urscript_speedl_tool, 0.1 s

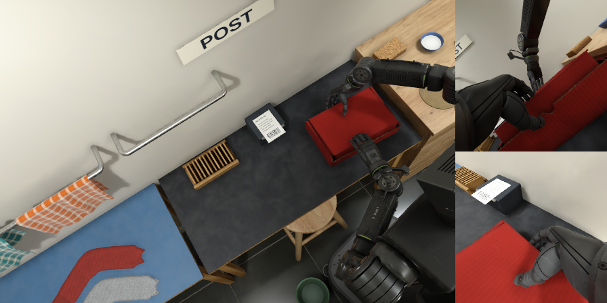R 131 1418 668, -10 76 -64, -67 43 61, 63, tips 13 2 104, 18 78 105, 3 78 105, -10 78 102, -23 77 91. L 209 1405 523, -23 78 58, 29 62 -73, 43, tips 13 -12 104, 18 -67 105, 3 -67 105, -10 -68 102, -23 -69 92. Base. Camera 1502, -18 92 35, 98 19 0

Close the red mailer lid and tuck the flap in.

speedl(in_tool([0.000, 0.000, 0.000, 0.00, 0.00, 0.00]), a=5) # right
rq_move(57) # right
set_thumb([0.000, 0.000, 0.000]) # right
set_index([0.000, 0.000, 0.000]) # right
set_middle([0.000, 0.000, 0.000]) # right
set_ring([0.000, 0.000, 0.000]) # right
set_little([0.000, 0.000, 0.000]) # right
speedl(in_tool([0.000, 0.011, 0.012, 0.00, 0.00, 0.00]), a=5) # left
rq_move(120) # left
set_thumb([0.000, 0.000, 0.000]) # left
set_index([0.000, 0.000, 0.000]) # left
set_middle([0.000, 0.000, 0.000]) # left
set_ring([0.000, 0.000, 0.000]) # left
set_little([0.000, 0.000, 0.000]) # left
set_base([0.000, 0.000, 0.00])
